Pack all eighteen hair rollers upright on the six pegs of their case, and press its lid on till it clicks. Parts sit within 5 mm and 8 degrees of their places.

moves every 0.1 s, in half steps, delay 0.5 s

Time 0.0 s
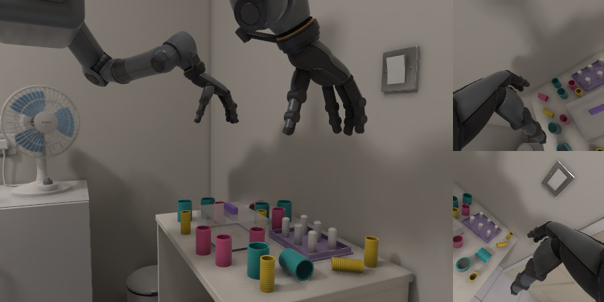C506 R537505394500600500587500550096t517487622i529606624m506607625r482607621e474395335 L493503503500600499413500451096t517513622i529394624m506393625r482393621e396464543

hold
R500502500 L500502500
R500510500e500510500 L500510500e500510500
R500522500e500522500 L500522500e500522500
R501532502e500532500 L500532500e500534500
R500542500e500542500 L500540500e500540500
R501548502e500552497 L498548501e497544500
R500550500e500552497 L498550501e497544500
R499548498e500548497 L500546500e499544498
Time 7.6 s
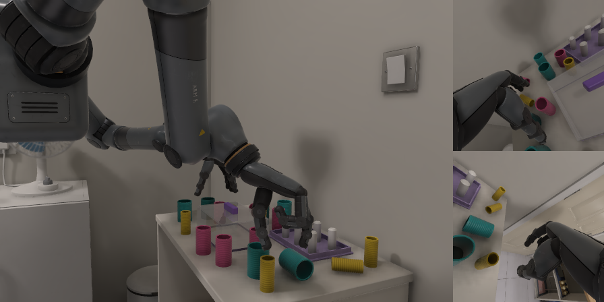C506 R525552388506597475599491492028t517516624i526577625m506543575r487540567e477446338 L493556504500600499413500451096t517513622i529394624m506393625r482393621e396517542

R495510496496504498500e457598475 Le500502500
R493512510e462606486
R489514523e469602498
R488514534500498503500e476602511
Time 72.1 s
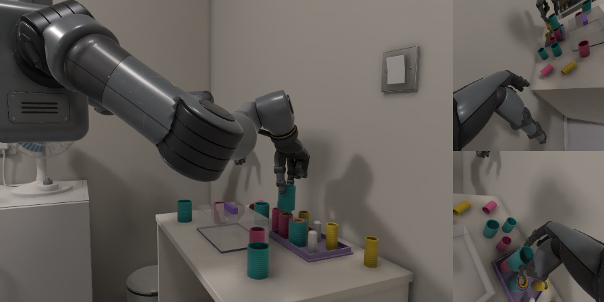C506 R540545468499600500561500579024t516517623i526570625m506545563r486543556e492509365 L500542572500600500414500551096t517513622i529394623m506393625r482393621e397489557

hold
R498506501502500499500
R500512503503500498500
R500516500503500498500
R500516500
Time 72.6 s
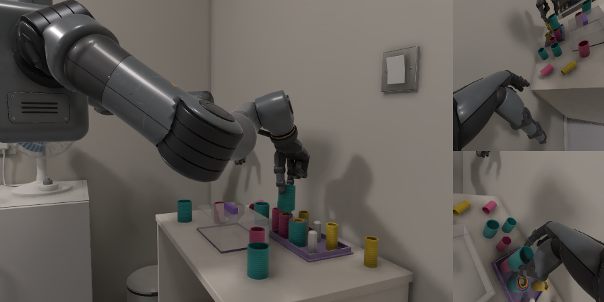C506 R539545468500600500561500579024t517517623i526570625m506545563r486543556e492509365 L500542572500600500414500551096t517513622i529394623m506393625r482393621e397489557

R500520500
R500524500
R499534498
R497544500
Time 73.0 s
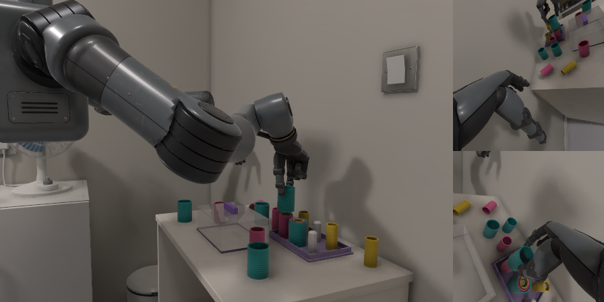C506 R539547468501600502561498579024t517517624i526570625m506545563r486543556e491510364 L500542572500600500414500551096t517513622i529394623m506393625r482393621e397489557

R498546501
R500542500
R500530500
R500520500
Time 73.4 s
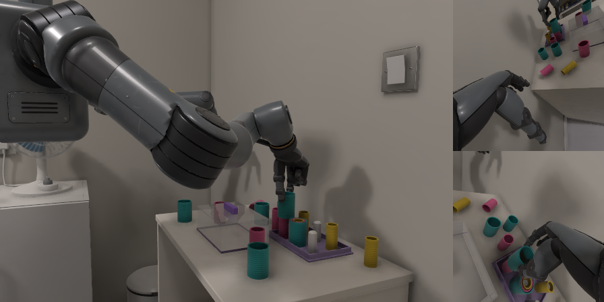C506 R539552468501600502561498579024t517517624i526570625m506545563r486543556e490512365 L500542572500600500414500551096t517513622i529394623m506393625r482393621e397489557

R500508500
R499502498
hold
hold
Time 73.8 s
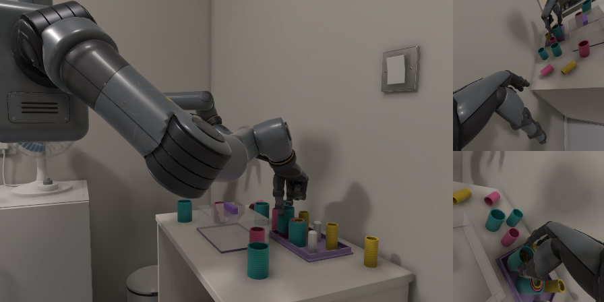C506 R539562468501600502561498579024t517517624i526570625m506545563r486543556e488516366 L500542572500600500414500551096t517513622i529394623m506393625r482393621e397489557

R500500500t501508499i499491498
R500502500t501503500i500497500
Rt500499500i500501500
Rt500499500i500501500
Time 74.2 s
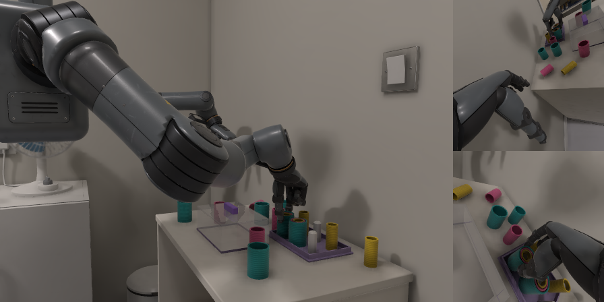C506 R539563468501600502561498579024t517517624i526570625m506545563r486543556e487516366 L500542572500600500414500551096t517513622i529394623m506393625r482393621e397489557

R500496500t500498500i500502500
R500492500t500498500i500502500
R500484500t500495500i501507500m500500502r500499502
R500476503t500495500i501508500m500499506r500499505
R498468524498494501500t500498500m500498507r500498506
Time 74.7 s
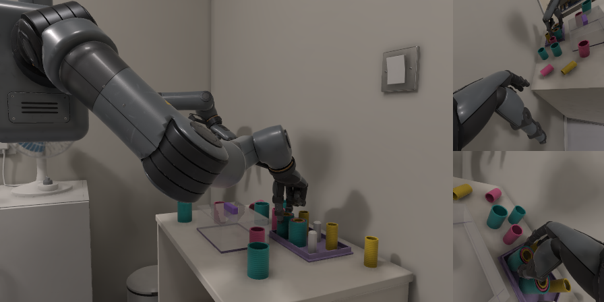C506 R539564468501600502561498579027t517515624i526572625m506545563r486543556e487516366 L500542572500600500414500551096t517513622i529394623m506393625r482393621e397489557

R495468546498490501500m500499507r500498506
R493482568498488501500t500501500m500500505r500499505
R491502572498488501500m500501504
R491512554498490501500r500500502
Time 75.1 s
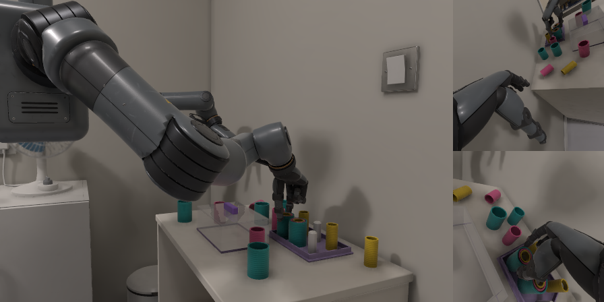C506 R539560468501600502561498579034t517511624i526579625m506544566r487542559e488515366 L500542572500600500414500551096t517513622i529394623m506393625r482393621e397489557

R494514529500494500500
R498510511r500500501
hold
R499500498500500500500
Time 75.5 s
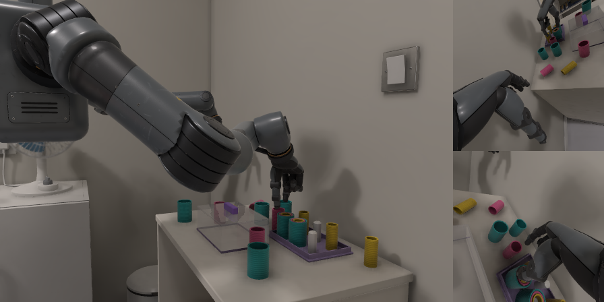C506 R538557481500600501554500584035t517511624i527581625m506543574r487540565e493515376 L500542572500600500414500551096t517513622i529394623m506393625r482393621e397489557

hold
hold
R502512499t500502500i500497500
R502524499t500505500i500495500
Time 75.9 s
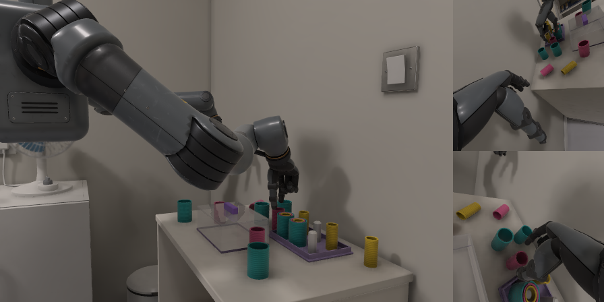C506 R537559485500600500552500585035t517511624i527581625m506544575r487540567e493515380 L500542572500600500414500551096t517513622i529394623m506393625r482393621e397489557

R500528500
R500522500t500504500i500494500
R499514498t500504500i500493500
R499506498i500493500
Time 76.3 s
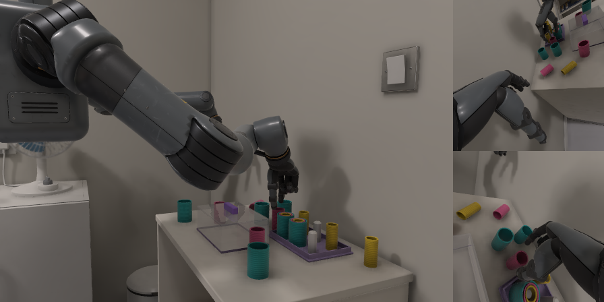C506 R537560485500600500552500585034t517512624i527581625m506544575r487540567e493515380 L500542572500600500414500551096t517513622i529394623m506393625r482393621e397489557

R500502500t500504500i500493500
Rt500504500i500493500
R500498500t500505500i500493500
R500494500t500502500i500496499
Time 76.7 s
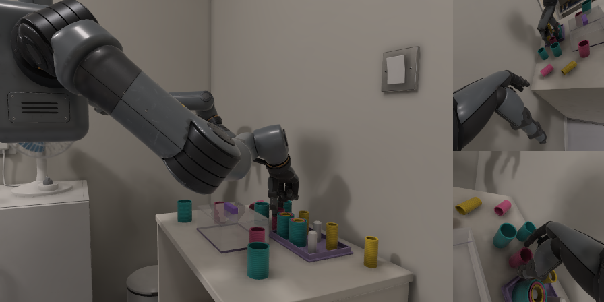C506 R537565485499600500552500585025t517517624i526573625m506544575r487540567e492517380 L500542572500600500414500551096t517513622i529394623m506393625r482393621e397489557

R500484500t501506499i500493498m500500499r500500498
R502470499500498500500t501511498i499490496m500500497r500500497
R510448493500494500500t501512498i499490497r500500497
R518430487500490500500t501513498i499488497m500500497r500500497
